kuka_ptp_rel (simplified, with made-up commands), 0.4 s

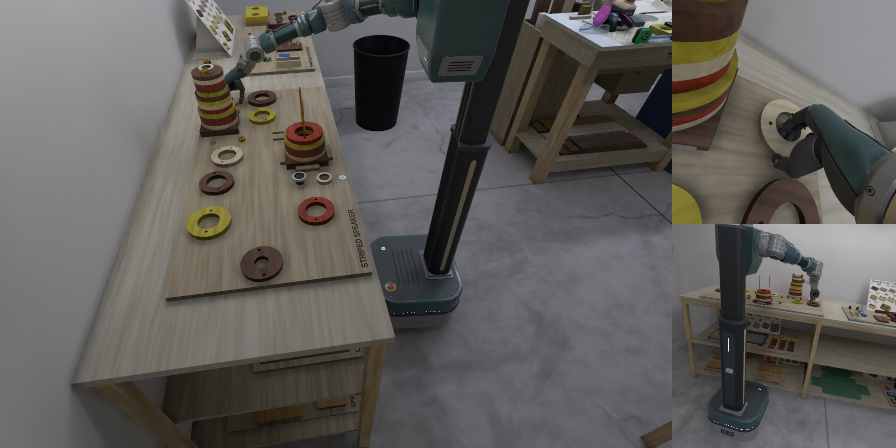R joints 70 40 -89 45 67 -37 32, 729 -367 890, 0 0 -100, 97 -23 0, 24, tips 15 28 124, 23 67 125, 6 67 125, -10 40 63, -21 39 57. Torso joints 789. Base. Camera 391 1035 1584, -3 -70 -71, -100 5 -1

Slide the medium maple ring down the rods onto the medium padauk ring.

PTP_REL {A1 5.91, A2 6.22, A3 -2.19, A4 12.59, A5 -2.74, A6 -6.37, A7 6.52}
GRIP(9.0)
SET_index({index_x -0.3, index_y -1.0, index_z 0.4})
SET_middle({middle_x 0.6, middle_y -1.2, middle_z 0.0})
SET_ring({ring_x 0.1, ring_y -0.1, ring_z -3.9})
SET_little({little_x -0.5, little_y 0.8, little_z -3.2})
SET_torso({t1 -1.0})
